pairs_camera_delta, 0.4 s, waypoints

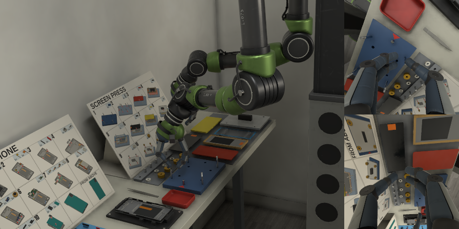R 46 19 1805, 8 93 36, 88 10 -46, 16, tips 0 -17 145, 12 16 147, -12 16 147. L 6 161 1584, 10 95 31, -100 9 4, 15, tips 0 17 145, 12 -16 146, -12 -16 146. Base. Camera 1599, -8 -93 -36

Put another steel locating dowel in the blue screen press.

R: position x=-1 y=+0 z=+1 grip=+1 thumb thumb_x=+0 thumb_y=+0 thumb_z=+1 index index_x=+0 index_y=+0 index_z=+0 middle middle_x=+0 middle_y=+0 middle_z=+0 | L: position x=-92 y=-19 z=+78 rotation rx=+3.2 ry=+5.7 rz=+3.0 grip=+1 thumb thumb_x=+0 thumb_y=+0 thumb_z=+0 index index_x=+0 index_y=+0 index_z=+0 middle middle_x=+0 middle_y=+1 middle_z=+0 | base forward=+0 left=+0 turn_left=+0.0
